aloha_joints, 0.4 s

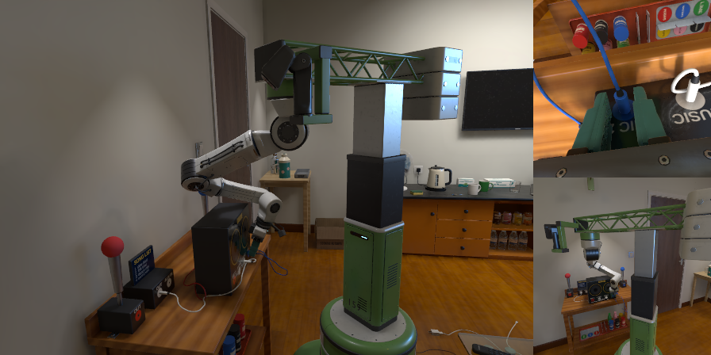R joints 44 70 130 121 -35 -85 -139, 319 -283 811, 26 -25 -93, 69 72 0, 27. Torso joints 520. Base. Camera 940 788 1376, -54 -82 -20, -83 55 -3
[0.776, 1.228, 2.273, 2.105, -0.618, -1.488, -2.430, 0.29, 0.520, 0.000, 0.000, 0.000]

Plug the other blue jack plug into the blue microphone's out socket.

[0.785, 1.249, 2.250, 2.158, -0.646, -1.528, -2.451, 0.32, 0.520, 0.000, 0.000, 0.000]
